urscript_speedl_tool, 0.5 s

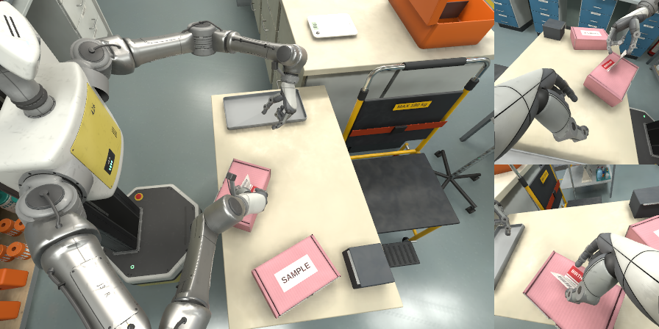R 5 818 359, -23 73 65, 95 32 -3, 30, tips 13 19 134, 16 84 135, 7 47 80, -10 44 72. L 87 809 644, -62 76 -18, -53 -25 81, 35, tips 13 -16 134, 16 -86 135, 6 -47 80, -11 -44 71. Base. Camera 1728, 0 88 48, 100 0 0

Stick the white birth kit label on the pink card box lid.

speedl(in_tool([-0.019, -0.014, 0.043, 0.00, 0.00, 0.00]), a=5) # right
rq_move(177) # right
set_thumb([0.001, -0.002, 0.000]) # right
set_index([0.000, 0.000, 0.000]) # right
set_middle([0.000, 0.000, 0.000]) # right
set_ring([0.000, 0.000, 0.000]) # right
speedl(in_tool([0.130, -0.193, 0.075, -0.24, -0.09, 0.30]), a=5) # left
rq_move(168) # left
set_thumb([0.000, 0.000, 0.000]) # left
set_index([0.000, 0.000, 0.000]) # left
set_middle([0.000, 0.000, 0.000]) # left
set_ring([0.000, 0.000, 0.000]) # left
set_base([0.000, 0.000, 0.000])
